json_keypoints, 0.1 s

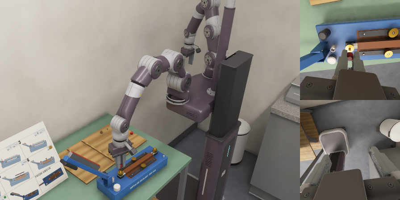R 303 -278 253, 0 0 -100, 0 -100 0, 94. L 53 628 137, 0 -1 -100, -33 -95 1, 14. Base. Camera -689 1410 1127, 52 -68 -51, -78 -63 5
{"right": {"points": [303.6, -278.2, 372.6, 303.4, -221.3, 252.6, 303.4, -335.3, 252.6]}, "left": {"points": [53.5, 628.8, 256.9, 47.8, 611.6, 137.1, 59.0, 644.1, 136.8]}, "base": [0.0, 0.0, 0.000]}

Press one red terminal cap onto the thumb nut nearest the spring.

{"right": {"points": [303.4, -278.2, 372.7, 303.2, -221.2, 252.7, 303.2, -335.2, 252.7]}, "left": {"points": [53.0, 628.8, 245.0, 49.7, 618.4, 125.1, 56.2, 637.3, 124.9]}}
